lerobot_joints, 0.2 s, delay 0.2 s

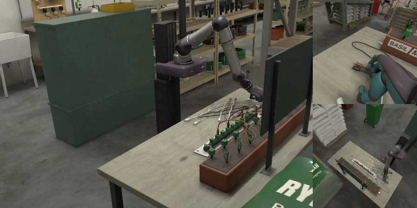R joints 5 59 12 105 -44 -24 43, 555 158 24, -7 42 -91, 99 17 0, 33, tips 16 14 109, 15 80 110, 6 44 74, -10 40 66, -21 39 59. Torso joints 739. Base. Camera 1400 -1743 845, -63 68 -38, 75 66 -6
{"j1.pos": 4.8, "j2.pos": 59.0, "j3.pos": 12.2, "j4.pos": 104.8, "j5.pos": -43.5, "j6.pos": -24.4, "j7.pos": 43.0, "grip.pos": 35, "thumb_x.pos": 15.6, "thumb_y.pos": 13.8, "thumb_z.pos": 109.1, "index_x.pos": 15.2, "index_y.pos": 80.2, "index_z.pos": 110.5, "middle_x.pos": 6.5, "middle_y.pos": 43.8, "middle_z.pos": 74.1, "ring_x.pos": -9.9, "ring_y.pos": 39.8, "ring_z.pos": 65.7, "little_x.pos": -21.3, "little_y.pos": 39.3, "little_z.pos": 59.4, "t1.pos": 739.3, "forward.pos": 0.0, "left.pos": 0.0, "turn_left.pos": 0.0}

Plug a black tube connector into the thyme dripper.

{"j1.pos": 2.8, "j2.pos": 62.0, "j3.pos": 10.7, "j4.pos": 103.5, "j5.pos": -40.8, "j6.pos": -26.3, "j7.pos": 41.1, "grip.pos": 35, "thumb_x.pos": 15.5, "thumb_y.pos": 13.6, "thumb_z.pos": 109.1, "index_x.pos": 14.7, "index_y.pos": 80.4, "index_z.pos": 110.5, "middle_x.pos": 6.4, "middle_y.pos": 44.0, "middle_z.pos": 73.9, "ring_x.pos": -9.9, "ring_y.pos": 39.8, "ring_z.pos": 65.9, "little_x.pos": -21.3, "little_y.pos": 39.2, "little_z.pos": 59.5, "t1.pos": 739.3, "forward.pos": 0.0, "left.pos": 0.0, "turn_left.pos": 0.0}
